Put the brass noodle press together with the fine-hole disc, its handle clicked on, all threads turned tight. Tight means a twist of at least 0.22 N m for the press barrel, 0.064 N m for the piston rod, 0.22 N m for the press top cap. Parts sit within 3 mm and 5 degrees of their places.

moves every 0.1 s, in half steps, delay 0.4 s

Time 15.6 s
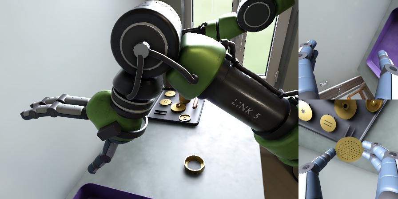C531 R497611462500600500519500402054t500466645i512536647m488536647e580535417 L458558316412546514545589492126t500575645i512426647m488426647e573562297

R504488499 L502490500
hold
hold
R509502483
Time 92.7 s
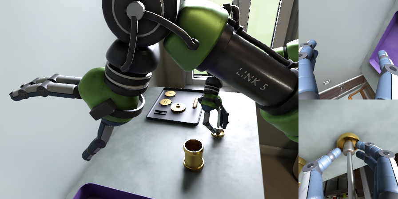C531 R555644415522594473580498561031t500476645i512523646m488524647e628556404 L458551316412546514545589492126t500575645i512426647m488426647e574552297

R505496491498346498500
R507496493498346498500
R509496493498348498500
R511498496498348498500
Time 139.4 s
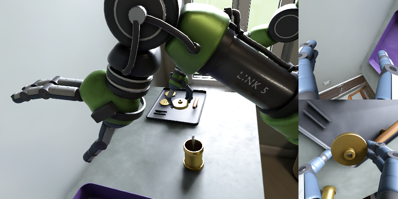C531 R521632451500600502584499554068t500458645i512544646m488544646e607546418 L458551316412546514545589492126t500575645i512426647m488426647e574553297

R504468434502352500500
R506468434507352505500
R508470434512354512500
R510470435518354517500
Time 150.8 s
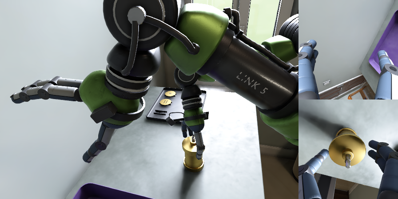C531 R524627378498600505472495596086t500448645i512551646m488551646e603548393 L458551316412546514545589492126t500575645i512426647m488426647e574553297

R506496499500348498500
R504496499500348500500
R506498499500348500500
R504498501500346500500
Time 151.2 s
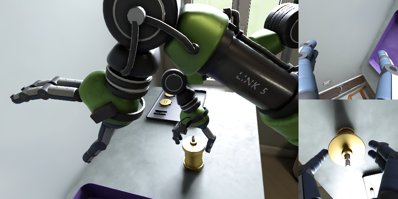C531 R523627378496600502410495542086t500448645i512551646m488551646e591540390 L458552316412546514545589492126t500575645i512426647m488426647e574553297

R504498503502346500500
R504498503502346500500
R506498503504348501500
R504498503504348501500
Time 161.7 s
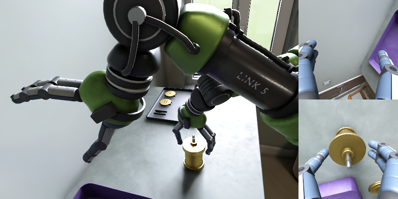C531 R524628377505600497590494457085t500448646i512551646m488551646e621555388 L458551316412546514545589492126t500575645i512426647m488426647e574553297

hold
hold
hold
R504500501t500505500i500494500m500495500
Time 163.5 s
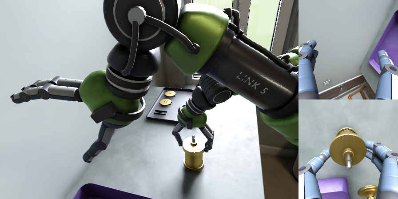C531 R524628377505600498591495459068t500456645i512542647m488542647e621556388 L458552316412546514545589492126t500575645i512426647m488426647e574553297

R504504501500654498500
R502504500500654498500
R502504500500652498500
R502504500498652498500
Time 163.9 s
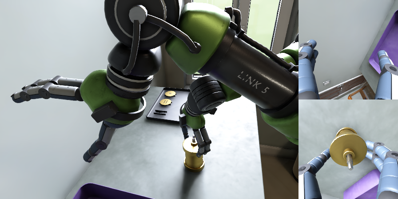C531 R524628377501600494533494406068t500457645i512542647m488542647e611551384 L459551316412546514545589492126t500575645i512426647m488426647e574553297

R502504500498652498500
R502504500498652498500
R502504500498652500500
R502504500498654500500
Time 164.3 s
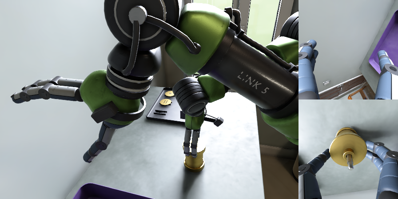C531 R524628377496600495452494413068t500457645i512542647m488542647e598544382 L458551316412546514545589492126t500575645i512426647m488426647e574553297

R502504500498654502500
R502504500498654502500
R502504500496654501500
R502504500496654501500
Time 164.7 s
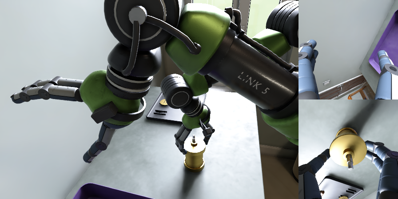C531 R524628377494600500403494477068t500457645i512542647m488541647e590538385 L458551315412546514545589492126t500575645i512426647m488426647e574553297

R502504500498652502500
R502504500498652502500
R502504500500654502500
R502504502499654504500
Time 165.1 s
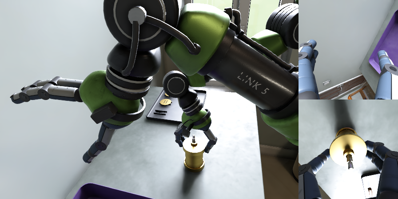C531 R524628377495600505418493557068t500457644i512542647m488542647e594542390 L458551315412546514545589492126t500575645i512426647m488426647e574553297

R502504502499654504500
R502504502499654504500
R502504502500652502500
R502504502500642502500
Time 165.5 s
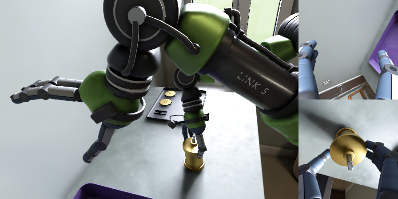C531 R524628377500600507487493599068t500457644i512542647m488542647e605549393 L458551315412546514545589492126t500575645i512426647m488426647e574553297

R502504502502626502500
R502504500501588504500
R502502500502550502500
hold
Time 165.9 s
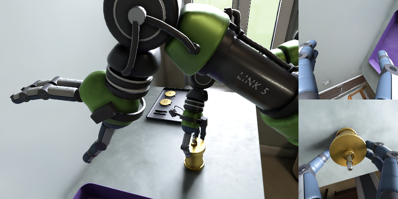C531 R524629377505600505566493575068t500457644i512542647m488542647e618555392 L458551315412546514545589492126t500575645i512426647m488426647e574553297

hold
R502502500500502500500
hold
Rt500521497i500483498m500483498
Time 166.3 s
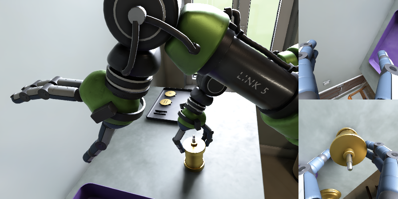C531 R524629377505600501596494528068t500457644i512542647m488542647e623556391 L458551316412546514545589492126t500575645i512426647m488426647e574553297

R502498500t500502500i500498500m500498500
Rt500499500i500501500m500501500
Rt500497500i500502500m500502500
R504498501500490500500t500497500i500503500m500503500
R504496501500466500500t500493500i500506500m500506500
R504496501500436502500t500494501i500507500m500507500
R504496501500402502500i500504500m500504500
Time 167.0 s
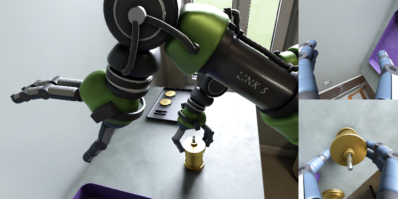C531 R524628377506600501597494525072t500455644i512544647m488544647e623556391 L458551316412546514545589492126t500575645i512426647m488426647e574553297

R504498501497378504500
R502498500498360502500
R500496500496350501500
R500496500496344501500
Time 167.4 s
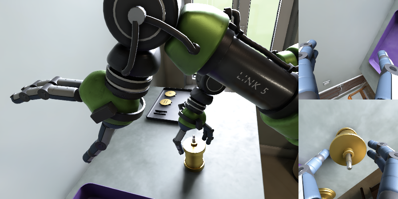C531 R524628377505600503589494545084t500449645i512550647m488550647e622556391 L458551316412546514545589492126t500575645i512426647m488426647e574553297

R500496498496344501500
R500498498496344499500
R502498498498348500500
R504496499498358498500
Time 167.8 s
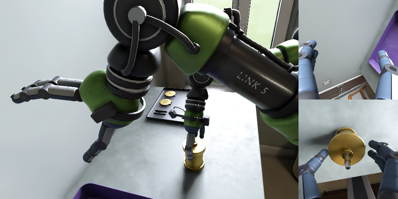C531 R525628377502600506534494594086t500448645i512551647m488551647e616554393 L458551316412546514545589492126t500575645i512426647m488426647e574553297

R504496499498380498500
R504496499498420498500
R504496499
hold
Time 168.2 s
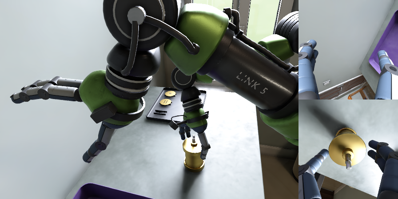C531 R524628377497600504451495587086t500448645i512551647m488551647e602547393 L458551316412546514545589492126t500575645i512426647m488426647e574553297

hold
hold
Rt500502500i500499500m500498500
R502500502502500500500t500505500i500495500m500495500
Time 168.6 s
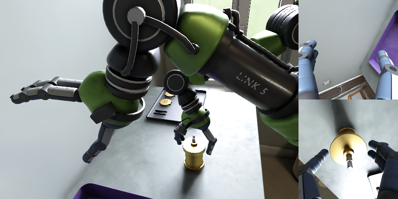C531 R524628377497600502419496558086t500448645i512551647m488551647e594542391 L458552316412546514545589492126t500575645i512426647m488426647e574553297

Rt500505500
Rt500505500i500495500m500495500
Rt500505500i500495500m500495500
Rt500505500i500495500m500495500
Rt500501500i500495500m500495500
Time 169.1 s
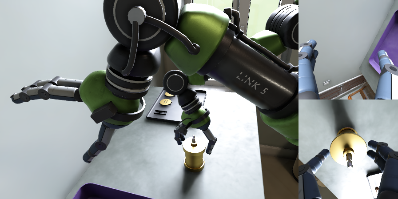C531 R525628377497600503418496558081t500451645i512548647m488548647e593542390 L458552316412546514545589492126t500575645i512426647m488426647e574553297

Rt500506500
Rt500520497i500486498m500486498
R504500501500502502500t500534492i500476496m500476496
R504502501502506502500t500537490i500472495m500472495
R504504501501516504500t500537490i500470494m500470494
R502508500502530502500
R502512502500548502500
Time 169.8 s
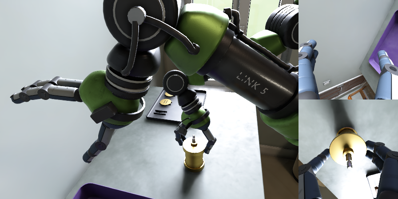C531 R524628377497600503418496557070t500455645i512543647m488542647e593542390 L458551316412546514545589492126t500575645i512426647m488426647e574553297

R502514502500570502500
R502518502500590502500
R500518502502612500500
R500518502502628500500
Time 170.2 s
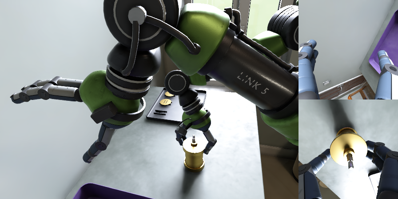C531 R525629377496600504423494563068t500458645i512543646m488542646e595543391 L458551315412546514545589492126t500575645i512426647m488426647e574553297

R502516502500640500500
R501516504500648502500
R503516505500652502500
R505516505500652502500
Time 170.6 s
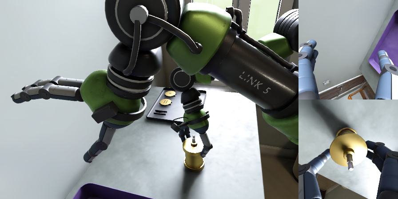C531 R525629377497600506457494590068t500457644i512542646m488542646e601546392 L459551315412546514545589492126t500575645i512426647m488426647e574553297

R508516501498648502500
R508514499498640502500
R506514499497616504500
R504514499499586504500
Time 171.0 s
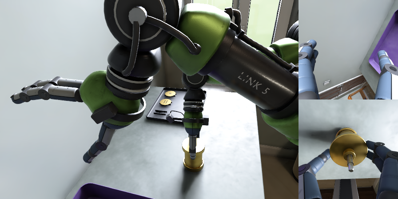C531 R524629377502600507532493595068t500457644i512542646m488542646e612552393 L458552315412546514545589492126t500575645i512426647m488426647e574553297

R502514498500552502500
R502514498500528502500
hold
hold
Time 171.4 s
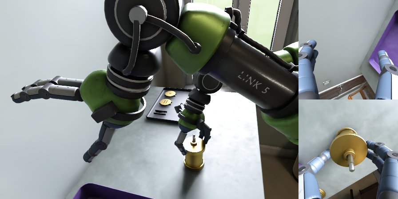C531 R524629377506600503588493547068t500458644i512543646m488542646e621556391 L458551316412546514545589492126t500575645i512426647m488426647e574553297

hold
hold
R506506501t500519498i500484499m500484499
R506498501t500501500i500500501m500500501
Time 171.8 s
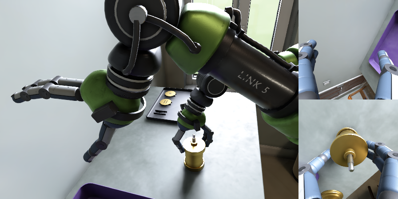C531 R524629377506600502596494527068t500458644i512543646m488543646e622556391 L458551316412546514545589492126t500575645i512426647m488426647e574553297

Rt500499500i500501500m500501500
R504496499t500498500i500503500m500503500
R504480499t500497500i500503500m500503500
R505460507t500492500i500507500m500507500
R512444540500504500500t500491501m500505500
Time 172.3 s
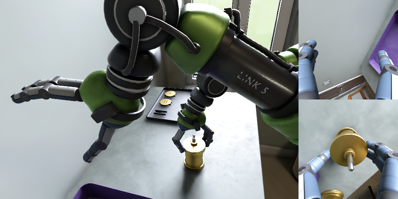C531 R524629377506600502596494527071t500457644i512544647m488544647e622556391 L458552316412546514545589492126t500575645i512426647m488426647e574553297

R518440580502508500500t500495501i500503500
R526460619502516502500
R532488647502524502500
R538512662499530504500
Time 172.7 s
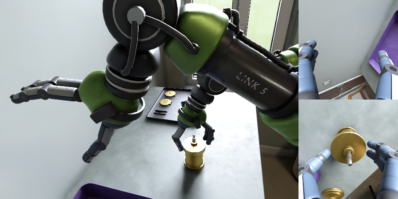C531 R524626378505600502596494526081t500451644i512549647m488549647e623556391 L458551316412546514545589492126t500575645i512426647m488426647e574553297

R539524668499532504500
R539526670501532504500
R539528668501532504500
R539528668501532504500
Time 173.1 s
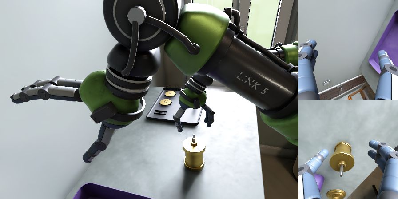C531 R528620396505600502598495517086t500448645i512551647m488551646e628558394 L458551316412546514545589492126t500575645i512426647m488426647e574553297

R539530668502532502500
R537528669502532502500
R539528668502530502500
R537526657501526504500
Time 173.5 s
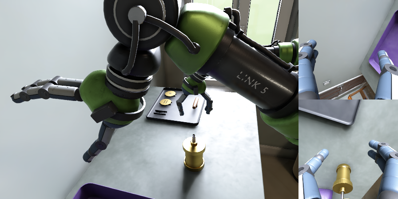C531 R534624423502600500600498499086t500448645i512551647m488551646e632558398 L458551316412546514545589492126t500575645i512426647m488426647e574553297

R534522639502520502500
R524516607
R519512574502506500500
R512506540
